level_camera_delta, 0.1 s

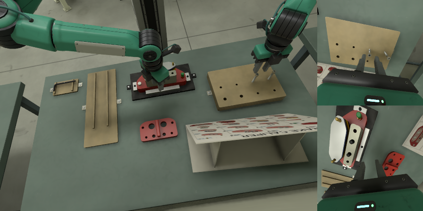R -71 601 402, 0 100 0, 62 0 -78, 32. L 338 618 457, 0 100 0, 99 0 14, 27. Base. Camera 1541, -10 89 45, 99 11 0

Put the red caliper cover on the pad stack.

R496515452500459500500 L500500500 B500500500
